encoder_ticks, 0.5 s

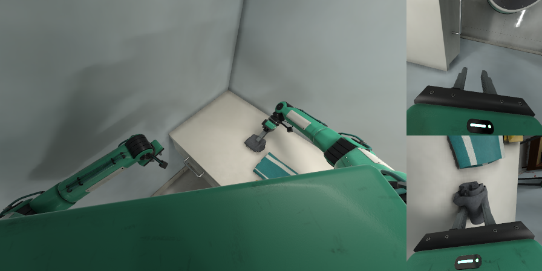R joints 35 43 -48 53 94 -91 -37, 522 -406 841, -35 55 -76, -40 64 65, 35. L joints 25 41 -57 121 30 -90 98, 448 172 942, 26 -1 -97, -56 81 -16, 34. Torso joints 834. Base. Camera 123 -11 1610, 52 -8 -85, -14 -99 0
2446,2539,1498,2655,3120,1018,1624,35,2330,2510,1395,3428,2384,1028,3162,34,834,0,0,2048

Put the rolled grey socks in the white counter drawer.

2449,2598,1495,2772,3064,1059,1702,70,2329,2510,1395,3428,2384,1029,3162,34,834,0,0,2048
